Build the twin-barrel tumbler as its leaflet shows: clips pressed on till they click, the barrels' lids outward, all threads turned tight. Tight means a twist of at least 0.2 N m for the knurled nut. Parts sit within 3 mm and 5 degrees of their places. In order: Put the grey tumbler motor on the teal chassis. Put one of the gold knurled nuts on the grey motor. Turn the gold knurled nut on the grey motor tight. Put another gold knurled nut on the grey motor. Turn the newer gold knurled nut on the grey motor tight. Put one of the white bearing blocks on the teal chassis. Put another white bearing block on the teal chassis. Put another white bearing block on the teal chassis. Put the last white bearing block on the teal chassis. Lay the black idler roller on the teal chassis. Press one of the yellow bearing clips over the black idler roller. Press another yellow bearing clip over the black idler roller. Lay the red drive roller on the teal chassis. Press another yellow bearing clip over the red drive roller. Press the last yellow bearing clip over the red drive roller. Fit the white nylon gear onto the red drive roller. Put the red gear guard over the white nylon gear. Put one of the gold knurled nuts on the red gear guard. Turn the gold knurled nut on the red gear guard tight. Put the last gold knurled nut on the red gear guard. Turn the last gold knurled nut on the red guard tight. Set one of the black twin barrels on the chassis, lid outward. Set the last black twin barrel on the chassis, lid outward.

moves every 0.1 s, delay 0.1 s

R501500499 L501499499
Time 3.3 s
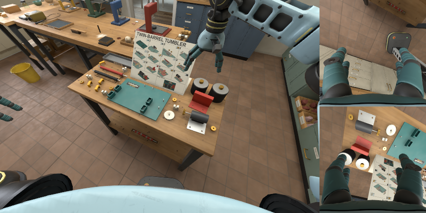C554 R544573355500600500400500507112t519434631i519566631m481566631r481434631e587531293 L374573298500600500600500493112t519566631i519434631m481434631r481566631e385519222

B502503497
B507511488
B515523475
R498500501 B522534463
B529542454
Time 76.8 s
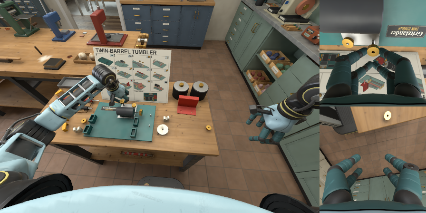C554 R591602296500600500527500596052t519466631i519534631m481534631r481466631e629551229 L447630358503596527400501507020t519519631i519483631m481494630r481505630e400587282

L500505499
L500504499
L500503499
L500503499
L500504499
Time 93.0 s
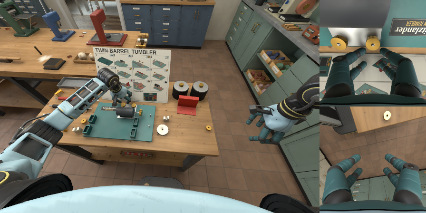C554 R591602296500600500527500596052t519466631i519534631m481534631r481466631e628551229 L445636361502597526400500507028t519522631i519478631m481478631r481522631e403589282

L514500480
L520500509
L516501531
L500500532
L486499518t500495499
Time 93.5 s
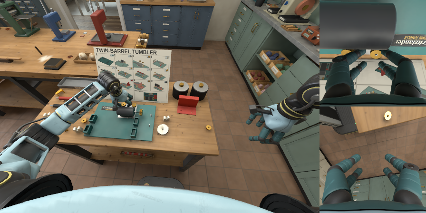C554 R591602297500600500527500596052t519466631i519534631m481534631r481466631e629551230 L449636358501597526400500506032t519526632i519478631m481478631r481522631e403590282

L480499489
L483498467t500499500
L499498466
L514500481
L520501510i500504499
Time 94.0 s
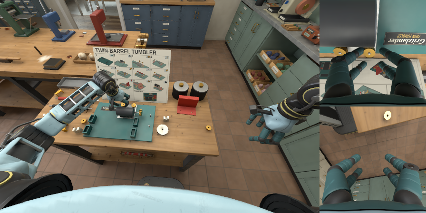C554 R591602296500600500527500596052t519466631i519534631m481534631r481466631e628551229 L444636355502596527400500507031t519522631i519474632m481478631r481522631e399589278

L517501531
L504500529
L495499515
L491499496t499495499
L492498485t500498500
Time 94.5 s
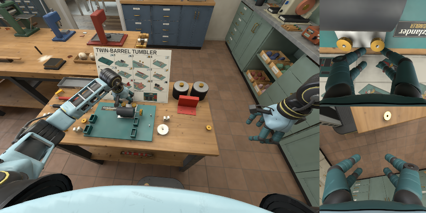C554 R591602296500600500527500596052t519466631i519534631m481534631r481466631e628551229 L449636361502597526400500507029t519523631i519478631m481478631r481522631e405590283

L495498486
hold
L499500498t500501500
hold
hold
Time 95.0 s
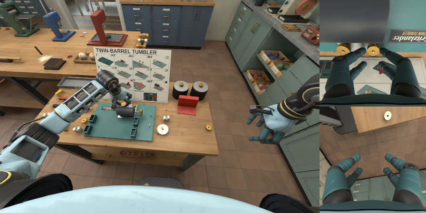C554 R591602296500600500527500596052t519466631i519534631m481534631r481466631e629551230 L447636358502596527400500507028t519522631i519478631m481478631r481522631e402590281

L499499498
L498499498500497500500
L498500498500492500500
L498500499500484500500i500499500m500499500r500501500
L497500498500476500500
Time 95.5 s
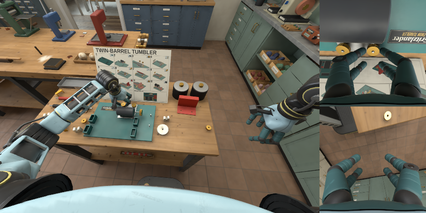C554 R591602296500600500527500596052t519466631i519534631m481534631r481466631e629551229 L446636358501596526400500504028t519522631i519478631m481478631r481522631e402590281

L496500498500469500500t500501500
L496500497500466500500i500499500r500501500
L497500497500468500500
L497500498500474500500
L498499498501483500500
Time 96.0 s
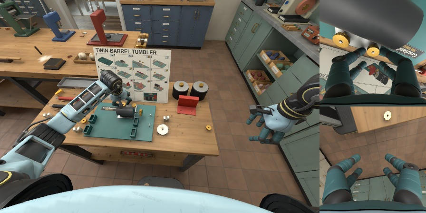C554 R591602296500600500527500596052t519466631i519534631m481534631r481466631e628551229 L445636357490597524407500463030t519523631i519477631m481477631r481523631e406593282

hold
L499499499500497500500
L499500499
hold
hold
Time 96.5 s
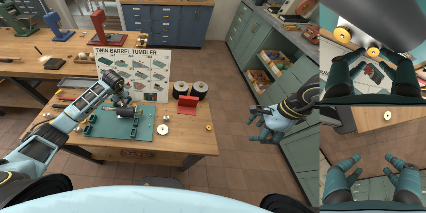C554 R591602296500600500527500596052t519466631i519534631m481534631r481466631e628551229 L444636357487596523414500449030t519523631i519477631m481477631r481523631e408593283

L499500499t500497499i500503499m500503499r500497499
L498500499t500492498i500511497m500511497r500488497
Lt500489500i500510500m500510500r500490500
Lt500493498i500510497m500510497r500490497
L499499499t500483493i500526488m500523489r500478489
Lt500474484i500540473m500534476r500466476
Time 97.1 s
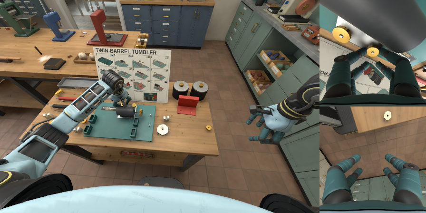C554 R591602296500600500527500596052t519466631i519534631m481534631r481466631e628551229 L444636357487597523414500449021t519518631i519481631m481486630r481514630e407593283

Lt500473484i500541472r500470478
Lt500470483i500543470m500528479r500471479
L500499499500505500500t500471485m500528480
L501499499500510500500
L501499499500516500500
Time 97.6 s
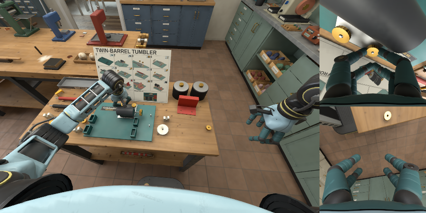C554 R591602296500600500527500596052t519466631i519534631m481534631r481466631e629551229 L444636357487596523413500450018t519517629i519483630m481495625r481505625e407593282

L502499499500520500500
L502499499500522500500
L502499499500523500500
L502499499500521500500
L501499499500518500500
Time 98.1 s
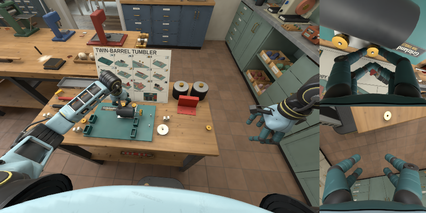C554 R591602296500600500527500596052t519466631i519534631m481534631r481466631e629551229 L445636357494596526403500476018t519517629i519483630m481495626r481505626e404592281

L501499499500512500500
hold
hold
hold
L500499499500506500500
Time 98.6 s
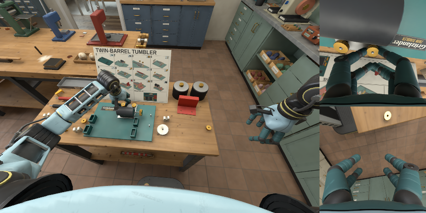C554 R591602296500600500527500596052t519466631i519534631m481534631r481466631e629551229 L446636357498596526400500491018t520517629i519483630m481495626r481505626e403591281

L501499499500511500500
L501499498500517500500
L502499498500520500500
L502499498500520500500
L502499499500518500500
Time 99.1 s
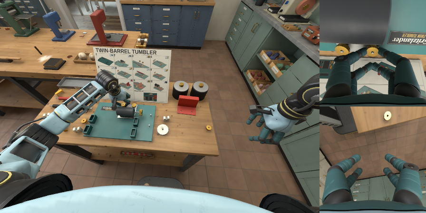C554 R591602296500600500527500596052t519466631i519534631m481534631r481466631e629551229 L446636357502596526400500507018t520516629i519482630m481495626r481505626e401590280

L501499499500513500500
hold
hold
Li501543469
hold
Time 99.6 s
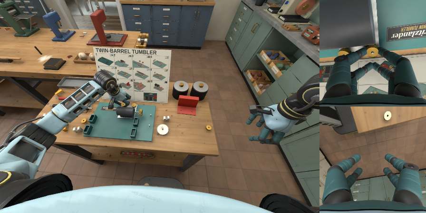C554 R591602296500600500527500596052t519466631i519534631m481534631r481466631e629551229 L447636358506596526403501522018t520516629i519482630m481495626r481505626e400589280

Li501543469
Li501544469
Li501544469
Lt499485494i501525488m500516491r500484491
Lt500499500i500500499m500501500r500501500
Lt500502500i500498500m500498500r500502500
Lt500504500i500496500m500496500r500504500
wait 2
Lm500493502r500507502
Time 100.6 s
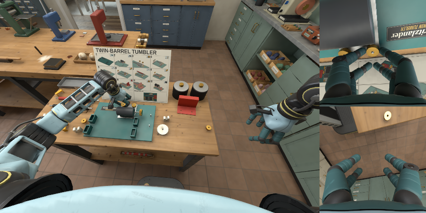C554 R591602296500600500527500596052t519466631i519534631m481534631r481466631e628551229 L447636358507596525403500523027t520521630i519478631m481491627r481509627e400589280

Lt499501501m500490503r500510503
L499496498t499502501m500489503r500511503
L499491498m500491503r500509503
L499483499i500499501m500494502
L500476499m500496501
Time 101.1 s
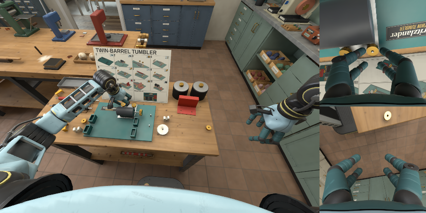C554 R591602296500600500527500596052t519466631i519534631m481534631r481466631e629551229 L447635357507596526403500523029t519523630i519477631m481480630r481521630e400589280

L500473499t499501501r500502501
L500476499
L500482499
hold
L499496499
